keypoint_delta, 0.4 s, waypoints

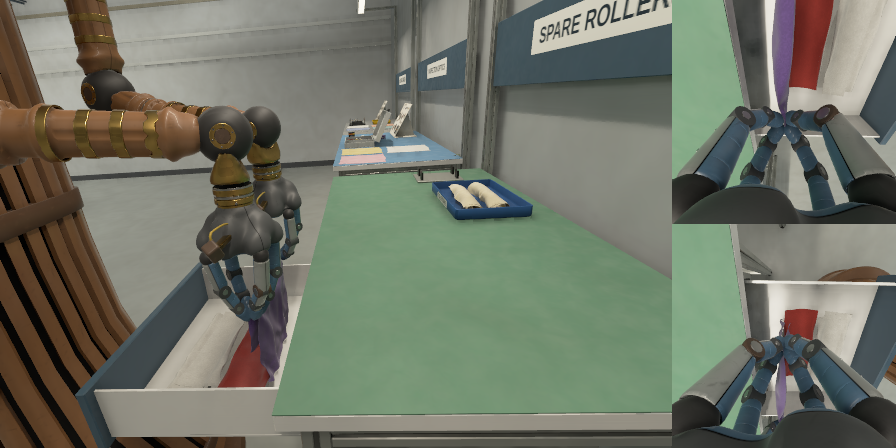R -166 323 501, 0 100 -5, -68 4 73, 0, tips 0 -8 180, 10 1 182, 0 10 181, -12 -2 179. L -153 328 729, 1 100 6, -73 4 -68, 5, tips 0 14 176, 12 -1 175, 1 -10 174, -10 2 174. Base. Camera 1186, -2 34 94, 100 7 0

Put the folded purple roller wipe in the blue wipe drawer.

R430538504500499500500499500t500517489i474500484m500476485r522501486 L430536503504501504497501497t500492496i489501494m500510494r511498494 B500500500
